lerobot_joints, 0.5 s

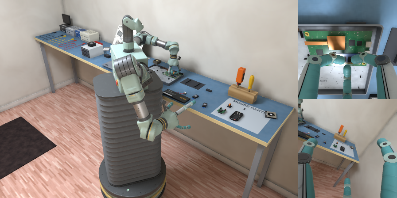R joints 31 136 -108 118 15 96 85, 177 -486 1099, 88 47 -8, 47 -88 -4, 142, tips 0 -82 147, 71 41 147, -71 41 147. L joints 82 62 -94 103 -126 96 -14, 466 366 853, 2 1 -100, 89 -46 1, 16, tips 0 18 133, 13 -7 133, -13 -8 133. Torso joints 345. Base. Camera -260 -1373 1788, 24 81 -53, 96 -29 -1
{"right_j1.pos": 31.4, "right_j2.pos": 135.9, "right_j3.pos": -107.7, "right_j4.pos": 118.1, "right_j5.pos": 14.9, "right_j6.pos": 96.3, "right_j7.pos": 84.6, "right_grip.pos": 100, "right_thumb_x.pos": 0.0, "right_thumb_y.pos": -81.8, "right_thumb_z.pos": 146.7, "right_index_x.pos": 70.7, "right_index_y.pos": 40.8, "right_index_z.pos": 146.7, "right_middle_x.pos": -70.7, "right_middle_y.pos": 40.8, "right_middle_z.pos": 146.7, "left_j1.pos": 82.3, "left_j2.pos": 61.8, "left_j3.pos": -94.1, "left_j4.pos": 103.0, "left_j5.pos": -126.1, "left_j6.pos": 95.7, "left_j7.pos": -14.3, "left_grip.pos": 11, "left_thumb_x.pos": 0.0, "left_thumb_y.pos": 17.8, "left_thumb_z.pos": 132.9, "left_index_x.pos": 12.7, "left_index_y.pos": -7.2, "left_index_z.pos": 133.2, "left_middle_x.pos": -13.2, "left_middle_y.pos": -7.8, "left_middle_z.pos": 133.0, "t1.pos": 344.6, "forward.pos": 0.0, "left.pos": 0.0, "turn_left.pos": 0.0}

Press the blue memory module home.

{"right_j1.pos": 31.4, "right_j2.pos": 135.9, "right_j3.pos": -107.7, "right_j4.pos": 118.1, "right_j5.pos": 14.9, "right_j6.pos": 96.3, "right_j7.pos": 84.6, "right_grip.pos": 100, "right_thumb_x.pos": 0.0, "right_thumb_y.pos": -81.8, "right_thumb_z.pos": 146.7, "right_index_x.pos": 70.7, "right_index_y.pos": 40.8, "right_index_z.pos": 146.7, "right_middle_x.pos": -70.7, "right_middle_y.pos": 40.8, "right_middle_z.pos": 146.8, "left_j1.pos": 82.5, "left_j2.pos": 61.9, "left_j3.pos": -94.1, "left_j4.pos": 102.7, "left_j5.pos": -125.4, "left_j6.pos": 96.2, "left_j7.pos": -15.1, "left_grip.pos": 0, "left_thumb_x.pos": 0.0, "left_thumb_y.pos": 8.7, "left_thumb_z.pos": 132.4, "left_index_x.pos": 4.9, "left_index_y.pos": -2.6, "left_index_z.pos": 132.3, "left_middle_x.pos": -3.8, "left_middle_y.pos": -2.3, "left_middle_z.pos": 132.6, "t1.pos": 344.6, "forward.pos": 0.1, "left.pos": 0.0, "turn_left.pos": 0.0}
